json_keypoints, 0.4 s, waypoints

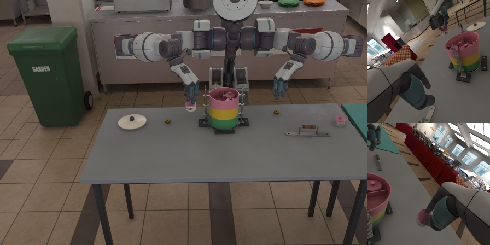R 788 -242 218, 5 2 -100, 82 57 6, 2, tips 22 41 153, 25 70 155, 8 56 79. L 692 188 185, 4 -3 -100, -73 68 -5, 11, tips 22 -36 154, 23 -80 155, 9 -54 93. Camera 2251 -185 1001, -85 -6 -53, -4 100 -4
{"right": {"points": [781.7, -245.3, 337.9, 779.3, -248.5, 217.5, 796.9, -236.2, 218.7], "thumb": [21.9, 41.1, 153.2], "index": [25.0, 69.8, 155.3], "middle": [8.5, 56.1, 78.6]}, "left": {"points": [687.2, 192.2, 305.2, 680.9, 198.6, 184.6, 703.7, 177.4, 186.3], "thumb": [21.7, -35.8, 153.7], "index": [23.3, -80.2, 155.1], "middle": [8.7, -54.4, 92.8]}}

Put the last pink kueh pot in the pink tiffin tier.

{"right": {"points": [699.7, -140.2, 376.0, 696.5, -142.3, 255.7, 711.8, -129.4, 256.7], "thumb": [24.0, 52.1, 150.1], "index": [26.7, 59.3, 151.9], "middle": [8.5, 56.1, 78.4]}, "left": {"points": [678.6, 338.6, 267.2, 671.8, 344.9, 146.6, 694.0, 323.0, 148.2], "thumb": [21.8, -35.5, 153.7], "index": [23.2, -80.6, 155.0], "middle": [8.6, -54.3, 93.4]}}
